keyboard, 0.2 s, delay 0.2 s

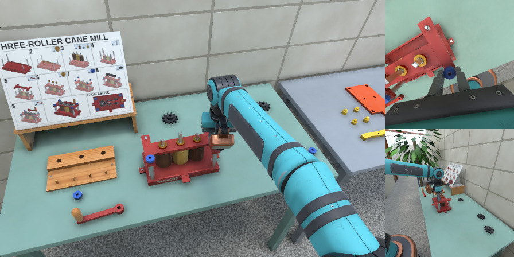R 107 716 631, 0 100 0, 100 0 3, 28. Camera 869, 3 72 69, 100 -4 0

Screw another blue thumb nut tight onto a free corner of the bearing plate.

> d1 f4 x10
